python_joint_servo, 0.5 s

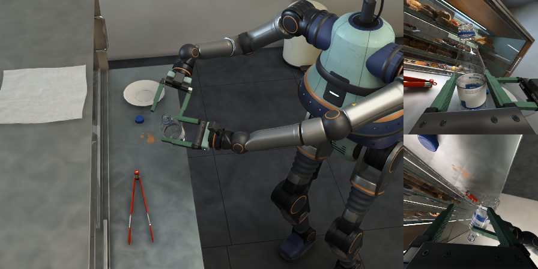R joints -3 46 17 105 79 -51 -49, 519 -379 98, 82 39 -43, -52 81 -26, 80. L joints 75 -18 -111 35 -99 -22 40, 591 -287 134, 49 -87 1, -77 -43 48, 62. Torso joints 386. Camera 1425 743 1352, -50 -53 -69, -72 70 -1
right.servo_j([-0.048, 0.809, 0.293, 1.824, 1.383, -0.896, -0.849])
right.gripper.move(0.080)
left.servo_j([1.300, -0.323, -1.930, 0.617, -1.722, -0.380, 0.704])
left.gripper.move(0.062)
torso.move(0.386)

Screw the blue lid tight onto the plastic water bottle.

right.servo_j([0.596, 1.010, -0.222, 1.325, 1.294, -1.328, -1.119])
left.servo_j([1.269, -0.335, -1.929, 0.583, -1.776, -0.395, 0.290])
left.gripper.move(0.060)
